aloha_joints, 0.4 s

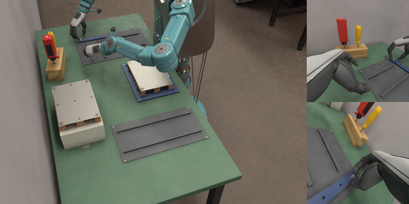R joints 83 37 -87 97 58 -53 33, 561 -106 36, 0 0 -100, 83 55 -1, 26, tips 15 26 124, 24 67 126, 7 68 125. L joints 80 66 -91 121 50 -29 88, 488 151 88, 0 -67 -74, -100 0 0, 44, tips 15 -7 125, 15 -87 126, 7 -44 74. Torso joints 292. Base. Camera 444 1470 1016, -14 -70 -70, -98 19 0
[1.400, 1.154, -1.580, 2.117, 0.872, -0.511, 1.527, 0.45, 0.015, -0.007, 0.125, 0.015, -0.087, 0.126, 0.007, -0.044, 0.074, 1.448, 0.649, -1.519, 1.685, 1.014, -0.927, 0.583, 0.27, 0.015, 0.026, 0.124, 0.024, 0.067, 0.126, 0.007, 0.068, 0.125, 0.292, 0.000, 0.000, 0.000]

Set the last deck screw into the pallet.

[1.400, 1.154, -1.580, 2.117, 0.871, -0.511, 1.528, 0.45, 0.015, -0.007, 0.125, 0.015, -0.087, 0.126, 0.007, -0.044, 0.074, 1.426, 0.639, -1.525, 1.669, 0.993, -0.909, 0.586, 0.16, 0.015, 0.031, 0.124, 0.024, 0.060, 0.126, 0.007, 0.062, 0.125, 0.292, 0.000, 0.000, 0.000]
